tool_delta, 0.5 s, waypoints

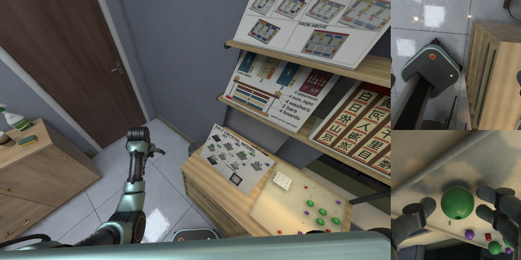R 571 891 -55, 49 87 11, -22 0 98, 42, tips 0 -30 145, 12 29 147, -12 29 147. L -232 653 336, 0 100 0, 65 0 76, 126, tips 0 75 145, 12 -74 147, -12 -74 147. Base. Camera 1699, 0 75 66, 100 0 0

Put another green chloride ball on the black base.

R500500500500500500484t500509500i500491500m500491500 L500500500 B500500500
